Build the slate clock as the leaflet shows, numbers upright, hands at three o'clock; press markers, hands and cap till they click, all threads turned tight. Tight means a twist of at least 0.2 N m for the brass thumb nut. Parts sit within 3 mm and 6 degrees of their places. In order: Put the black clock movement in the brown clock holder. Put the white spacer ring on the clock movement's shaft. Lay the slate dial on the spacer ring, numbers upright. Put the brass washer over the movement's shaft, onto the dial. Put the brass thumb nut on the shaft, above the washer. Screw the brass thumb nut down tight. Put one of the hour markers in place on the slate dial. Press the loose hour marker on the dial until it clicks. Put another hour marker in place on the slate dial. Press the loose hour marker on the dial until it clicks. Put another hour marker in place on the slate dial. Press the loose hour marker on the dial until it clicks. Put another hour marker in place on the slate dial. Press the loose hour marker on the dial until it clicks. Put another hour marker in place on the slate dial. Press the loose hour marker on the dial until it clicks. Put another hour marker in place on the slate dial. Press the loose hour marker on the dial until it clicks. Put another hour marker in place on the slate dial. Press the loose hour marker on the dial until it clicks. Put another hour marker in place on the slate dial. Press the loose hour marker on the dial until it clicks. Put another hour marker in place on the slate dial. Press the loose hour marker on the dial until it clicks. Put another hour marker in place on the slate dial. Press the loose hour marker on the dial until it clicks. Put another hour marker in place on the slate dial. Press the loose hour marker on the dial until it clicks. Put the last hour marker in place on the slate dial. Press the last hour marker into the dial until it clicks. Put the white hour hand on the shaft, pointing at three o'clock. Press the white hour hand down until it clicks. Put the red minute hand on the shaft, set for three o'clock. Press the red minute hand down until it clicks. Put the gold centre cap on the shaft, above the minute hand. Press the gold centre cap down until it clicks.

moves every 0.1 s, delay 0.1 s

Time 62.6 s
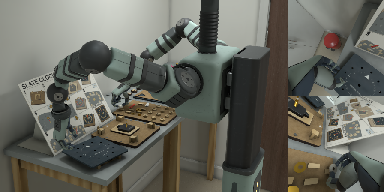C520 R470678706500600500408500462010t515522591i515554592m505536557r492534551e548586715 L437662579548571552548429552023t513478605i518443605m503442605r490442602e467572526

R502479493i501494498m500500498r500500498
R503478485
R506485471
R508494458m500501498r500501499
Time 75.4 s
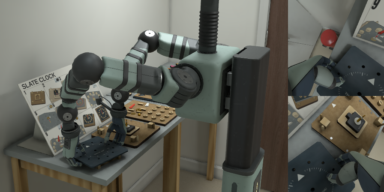C520 R466679607452571448548571552021t512523604i518558605m503556605r489555602e506591663 L443680582548571552548429552018t513475605i518444605m503445605r490445602e462581529

Rt500504500m500495500 Lt500498500i500501500m500503500r500501500
Rt500504500 Lt500497498i500504499m500500499r500502499
Rt500501500i500499500m500500499r500498499 Lt500493497i500507498m500500499r500503499
Rt501504499i500497500m500499499 Lt501490496i500507498m500502498
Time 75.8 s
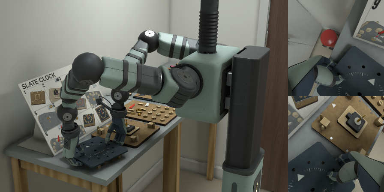C520 R466679607452571448548571552014t512528604i518559605m503551606r489555603e506591663 L443680582548571552548429552012t513471604i518445605m503448605r489447602e462581529

Rt501508497i500494499m500498498r500497499 L502498501500501500500t501492498
Rt501508497m500497499r500498499
R502497500t501508498i500495499m500495499r500497499 L501496501r501503499
R501493500t500506498 L502492500
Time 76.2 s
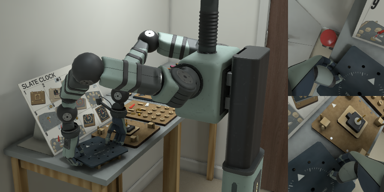C520 R466679607452571448548571552010t513532603i518556605m503552605r489555602e506591663 L443680582549570552548429551009t513469603i518446605m503449604r489447602e462581529

R501487501 L502487500500499501500t500494498
R501482501500499500500i499495499 L503482500
R501476502501498500500 L504475501500498500500
R502469505501497500500 L505469503500497500500
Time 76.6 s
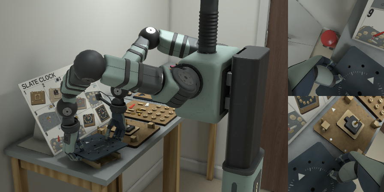C520 R465673608453571447547571552009t513532603i518556605m503551605r489553602e507588663 L443674582548570553548429552009t513469603i518445605m503449604r490448602e464579527

R506471515500496500500 L510471511500496500500
R512480528500495500500e512489529 L518480524499496501500
R517489538500495500500 L522490534499496501500
R519496542500496500500 L523496539499496500500
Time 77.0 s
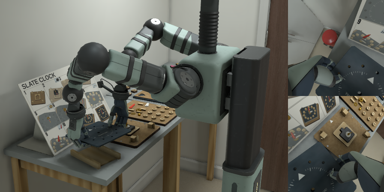C520 R469663616456571445543571556009t513532603i517556605m503550605r489553602e511580671 L448664589544571555545429555009t513469603i518445605m503449604r490448602e466573527

R519499541500496499500 L524498538499495500500
R519499540500495499500 L524499537500495500500
R519498539500495500500 L524499537500496500500e492500531
R519499540501495500500 L524498537500496501500e493501533
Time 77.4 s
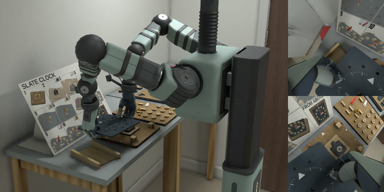C520 R476663634460570441540571558009t513532603i517556605m503550605r489553602e520578688 L458664606541571558540429558009t513469603i518445605m503449604r490448602e463571539

R519500540501495500500 L524498538500496501500e496498537
R519500540500495500500m501496498 L524499538500496500500
R517500537500496500500 L523499535500495500500
R515500533500496499500 L521500531500495500500
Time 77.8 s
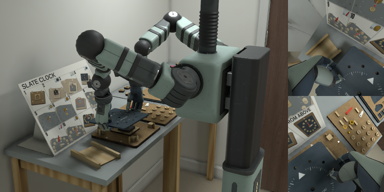C520 R484663652464570439535571561009t513532603i517556605m503550605r489553602e532577702 L467664623537571561536429561009t513468603i518445605m503449604r490448602e461570554

R512502526501496499500t499504499 L517503524500497500500
R509507517501497500500 L511506517500498501500
R505509509 L506508510
R502508503 L503508504
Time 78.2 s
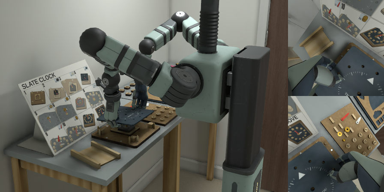C520 R489665663466570437533571562009t513532603i517556605m504550605r489553602e541578709 L473666633533571562534429562009t513468603i518445605m503449604r490448602e462571566

R501506499 L501505500
hold
Lt500496499i499507499m500502500
R500499498 L501499499
hold
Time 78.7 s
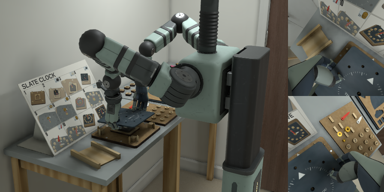C520 R489667663467570437533571562009t513532603i517556605m504550605r489553602e541580710 L473668633533571563534429562009t513468603i518445605m503449604r490448602e461572569

L500500499500500501500
R499500498502499502500 L500500499502500502500
R499500498503499503500 L501500498503500503500
R499499497503499503500 L501500498503499504500
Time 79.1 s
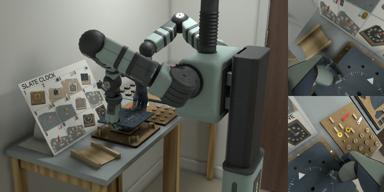C520 R489668663466571438531571563009t513532603i517556605m504550605r489553602e541580710 L473669633532570564535429561009t513469603i517445605m503449605r490448602e461573568

R499501497503499503500 L500502498
R500504498t499504499i501494499m500495498 L500505499
R500507498 L500506500500500501500
R499508498e494509500 L500507500
